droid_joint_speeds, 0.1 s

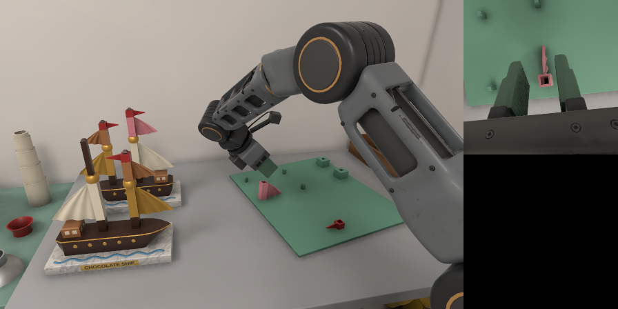R joints -25 42 82 -44 73 -57, 575 101 885, 15 -67 -73, -98 -21 -1, 31. Torso joints 412. Base. Camera -105 317 1240, 89 -17 -41, -19 -98 0

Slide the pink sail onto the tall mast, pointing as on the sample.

[0.00, 0.06, 0.02, -0.02, -0.06, 0.06, 0.67, 0.000, 0.000, 0.000, 0.00]
